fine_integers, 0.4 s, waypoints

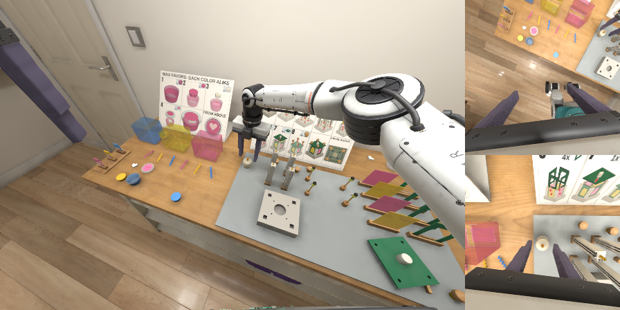R 604 -87 72, 0 0 -100, -50 -87 0, 56. L 330 290 403, 0 0 -100, 18 -98 0, 128. Base. Camera 150 -3 542, 70 -3 -72, -4 -100 0
60419,-8693,7194,30323,-8089,-44,5580,33040,29029,40326,-31266,-2879,43,12800,0,0,0

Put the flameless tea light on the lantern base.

60206,-8533,4128,30334,-8102,-39,5580,33067,29023,40320,-31264,-2879,46,12800,-1,0,-1
